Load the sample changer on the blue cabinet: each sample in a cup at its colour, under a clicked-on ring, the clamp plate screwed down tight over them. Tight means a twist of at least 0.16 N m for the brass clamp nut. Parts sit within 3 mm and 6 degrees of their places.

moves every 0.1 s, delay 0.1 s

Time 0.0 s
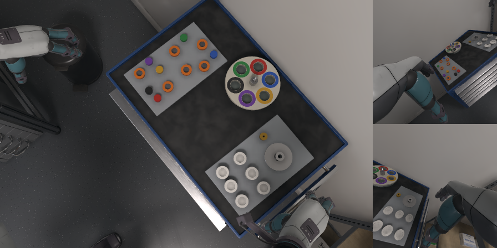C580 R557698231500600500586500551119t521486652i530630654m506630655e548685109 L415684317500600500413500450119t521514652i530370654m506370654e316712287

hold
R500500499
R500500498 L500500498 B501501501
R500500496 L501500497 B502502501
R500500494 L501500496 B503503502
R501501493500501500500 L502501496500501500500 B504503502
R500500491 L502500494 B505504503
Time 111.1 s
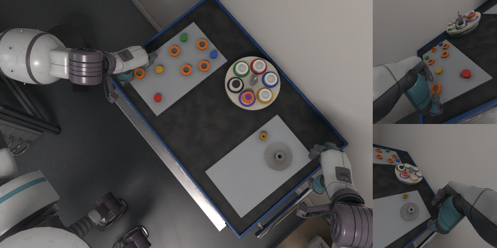C580 R583721257500600501526499596046t521525653i534592655m509591655e563692121 L457755336500600500424500435027t524475633i525409635m509446593e324721338

L500506500
L500503500
hold
hold
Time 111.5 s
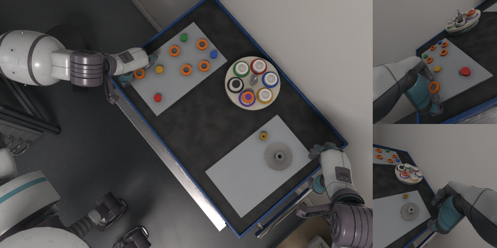C580 R583721257500600501526499596046t521525653i534592655m509591655e563692121 L457758336500600500424501435027t524475633i525409635m509446593e323721337

hold
Lt500496500i500504500
Lt500493500i501507500
Lt500490500i501510500
Lt500490500i501510500
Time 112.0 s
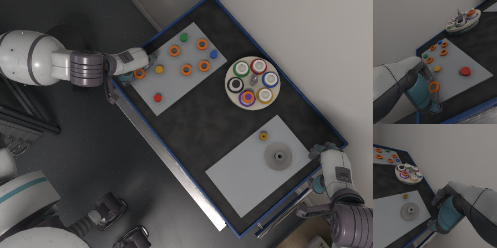C580 R583721257500600501526499596046t521525653i534592655m509591655e563692121 L457758336500600500424501435022t524471633i525413635m509446593e323721337

Lt500499500i500500499
Lt501498497i501506496m500500498
Lt502490495i503513493m500501496
Lt502484493i503518492
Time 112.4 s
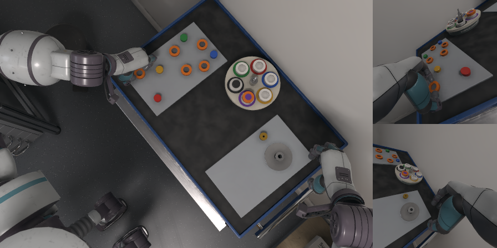C580 R583721257500600501526499596046t521525653i534592655m509591655e563692121 L457758336500600500424501435016t524468634i526417635m509446592e323721337

Lm500500496
L500500500t501481493i503520492m500500496
L500496500m500500496
L500491500m500500496
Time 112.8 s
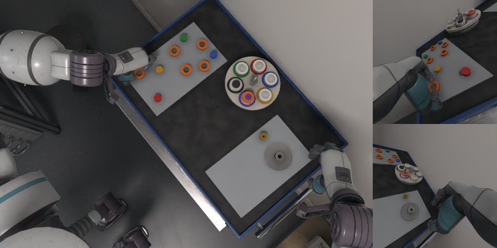C580 R583721257500600501526499596046t521525653i534592655m509591655e563692121 L457758336500600500424500435015t525467633i526418635m509446586e323721337

L504483499m500500496
L511475498e519502510
L524472497m500500496
L538474495500499500500
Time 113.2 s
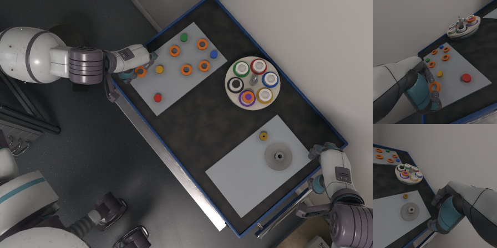C580 R583721257500600501526499596046t521525653i534592655m509591655e563692121 L460750335501600500424501435015t525468634i526419635m509446582e327721339

L549480493499498500500
L555486492500498501500m500498499
L556491491500498501500e576509517
L555493490501498500500
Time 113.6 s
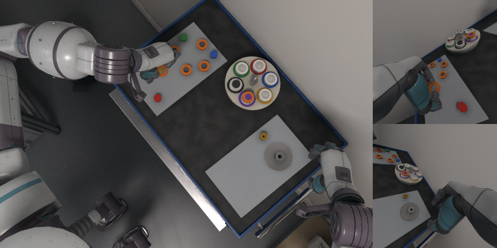C580 R583721257500600500526499596046t521525653i534592655m509591655e563691121 L480742333500600499425500434015t525468634i526419635m509445579e353727348

L555494491501498499500
L555495491501498500500
L556496491501498500500
L556497491
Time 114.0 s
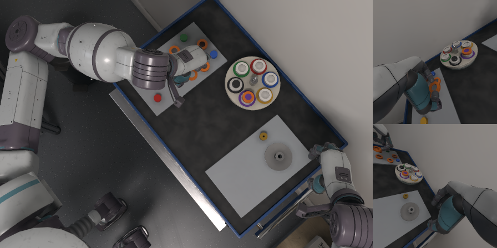C580 R583721257500600501526499596046t521525653i534592655m509591655e563691121 L502740329500600499427499431016t525468634i526419635m509444579e382730352

L554498491500498499500e556497494
L550498492e549495493
L544498493501499499500
L536500495501499499500
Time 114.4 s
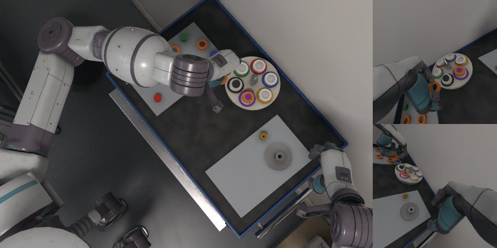C580 R583721257500600501526499596046t521525653i534592655m509591655e563691121 L522739326500600499429499430016t525468634i526419635m509444579e405729350

L526502497
L516504498
L508504499
L503504500
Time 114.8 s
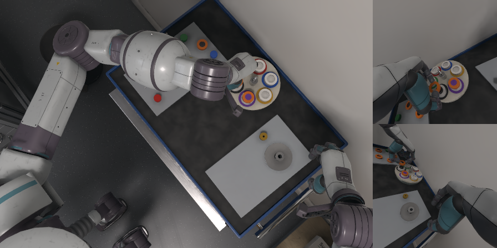C580 R583721257500600501526499596046t521525653i534592655m509591655e563691121 L534739324500600500430500429016t525468634i526419635m509444579e417729347

hold
L499502500
hold
L500501500
